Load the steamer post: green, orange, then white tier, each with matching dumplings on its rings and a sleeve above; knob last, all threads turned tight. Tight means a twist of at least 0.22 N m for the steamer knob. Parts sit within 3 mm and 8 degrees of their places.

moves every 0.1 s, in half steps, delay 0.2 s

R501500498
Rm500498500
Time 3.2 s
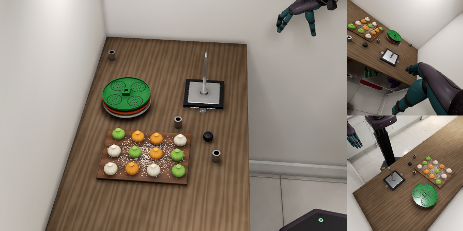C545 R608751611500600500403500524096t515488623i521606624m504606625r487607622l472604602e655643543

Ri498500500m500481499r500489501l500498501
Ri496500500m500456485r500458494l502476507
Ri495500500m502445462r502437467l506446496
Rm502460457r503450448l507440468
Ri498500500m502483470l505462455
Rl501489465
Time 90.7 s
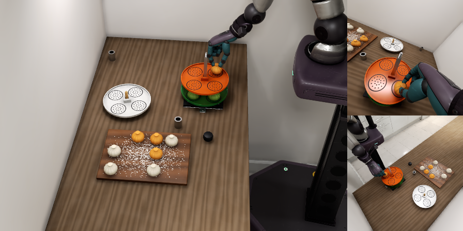C545 R541793617494597475403500525003t515532624i516559625m507543569r490541561l479539556e604662629

hold
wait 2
R501498498
hold
hold
R503498499
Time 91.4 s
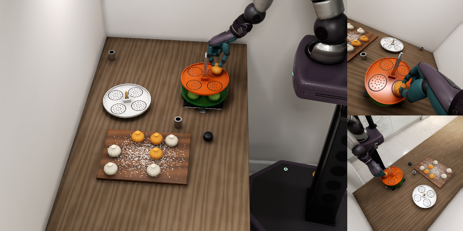C545 R541792617494597475403500524003t516533624i516559625m507543569r490541560l478540555e604662629

hold
hold
R500504500
R498510499
R498510499
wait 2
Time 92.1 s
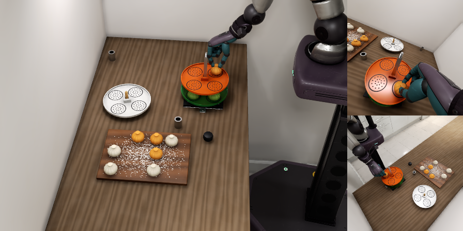C545 R541793616494597475403500524003t516533624i516559625m507543569r490541560l478540555e603662630

hold
R502500501t500503500i500498500
Rt500501500i500499500
Rt500499500i500501500
R503496499t500496500i500503500
R501488498t500495500i499505500
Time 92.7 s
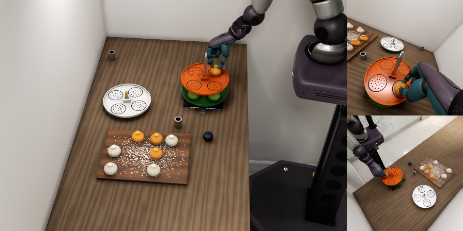C545 R540794616494597475403500524004t516532624i516559625m507543569r490541560l478540555e602663630

R497480501500498500500t500491500i499511500m500500502r500500502l500500502
R475472506503494499500r500500503
R449466511504488500500i500507500m500500502
R417464506507482500500m500500502r500500502l500500502
R394466496508478498500m500500502r500500502
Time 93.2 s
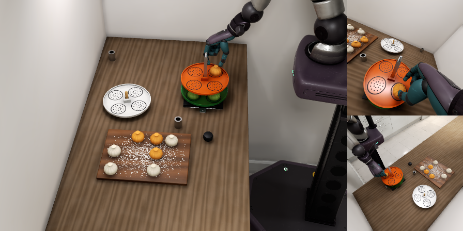C545 R538791617495597476403500522018t516523624i515570625m507543570r490541563l478540556e604661630

R383474473510476499500m500500502r500500502
R385486451510476499500m499500502
R397500423512476500500r500499501l501499501
R412514406511476502500
R426524391511474502500
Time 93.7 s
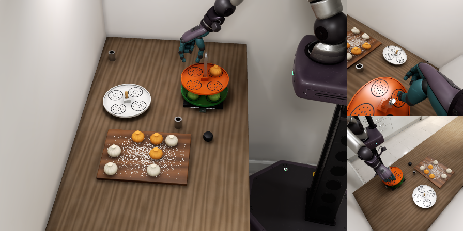C545 R514785612500598482400501505020t515522624i515572625m506543573r490541565l478540558e599666635

R439530385511474502500l500500501
R449534380511474502500
R458536376511474505500
R464538375511474505500
R468540375511476505500
